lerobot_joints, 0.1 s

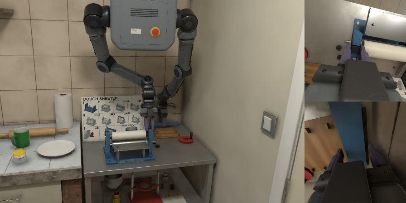R joints 22 9 -27 35 -27 -48 -54, 445 -219 21, 0 0 -100, 99 13 0, 72. L joints 39 -4 -118 88 -61 -35 8, 39 -63 148, -25 -3 -97, -13 99 0, 27. Torso joints 763. Base. Camera -1437 147 761, 95 -14 -29, -14 -99 4
{"right_j1.pos": 22.2, "right_j2.pos": 8.8, "right_j3.pos": -27.1, "right_j4.pos": 35.1, "right_j5.pos": -27.0, "right_j6.pos": -48.4, "right_j7.pos": -53.7, "right_grip.pos": 77, "left_j1.pos": 38.7, "left_j2.pos": -3.9, "left_j3.pos": -117.9, "left_j4.pos": 87.6, "left_j5.pos": -61.2, "left_j6.pos": -35.4, "left_j7.pos": 7.9, "left_grip.pos": 28, "t1.pos": 763.3, "forward.pos": 0.0, "left.pos": 0.0, "turn_left.pos": 0.0}

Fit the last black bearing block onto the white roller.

{"right_j1.pos": 23.9, "right_j2.pos": 7.6, "right_j3.pos": -27.6, "right_j4.pos": 30.5, "right_j5.pos": -25.4, "right_j6.pos": -45.9, "right_j7.pos": -55.4, "right_grip.pos": 77, "left_j1.pos": 38.7, "left_j2.pos": -3.8, "left_j3.pos": -118.0, "left_j4.pos": 87.6, "left_j5.pos": -61.3, "left_j6.pos": -35.3, "left_j7.pos": 7.9, "left_grip.pos": 1, "t1.pos": 763.4, "forward.pos": -0.1, "left.pos": 0.2, "turn_left.pos": 0.0}
